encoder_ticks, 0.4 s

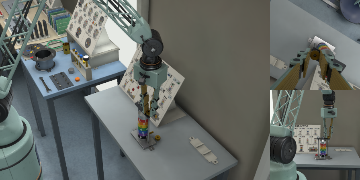R joints 25 25 115 0 40 -47, 625 -271 1081, 0 0 -100, -38 93 0, 26. Torso joints 152. Camera 6 -1200 2047, 40 68 -61, 86 -51 0
2327,2333,3355,2049,2503,1515,26,152

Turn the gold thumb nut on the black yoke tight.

2326,2333,3354,2047,2505,1948,15,152
